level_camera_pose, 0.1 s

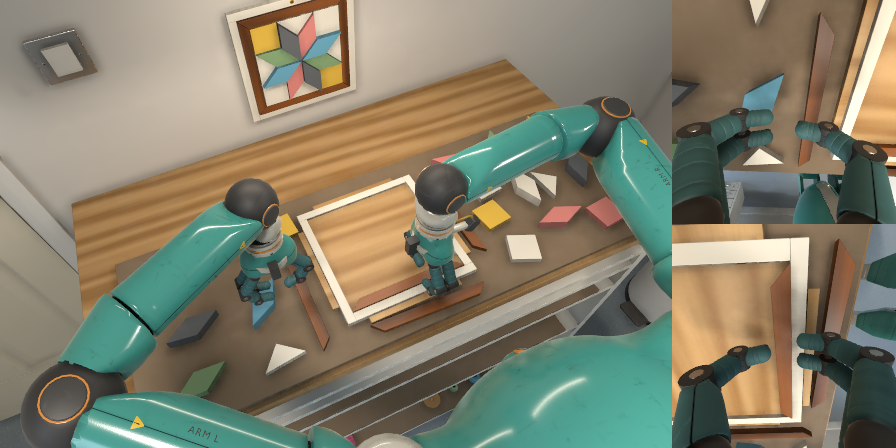R 118 740 421, 0 100 -1, 41 -1 -91, 25, tips 0 -22 130, 12 20 131, -12 20 131. L -142 714 384, 0 100 -1, 92 1 39, 21, tips 0 20 129, 12 -18 131, -12 -18 131. Base. Camera 778, -5 81 59, 100 6 0
R530685355500600499541499409025t500500500i500500500m500500500 L465678346500600499592501539021t500500500i500500500m500500500 B500500500

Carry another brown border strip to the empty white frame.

R533682357500600499548499412055t500486504i500515504m500515504 L466679346500600499592501539021t500501500
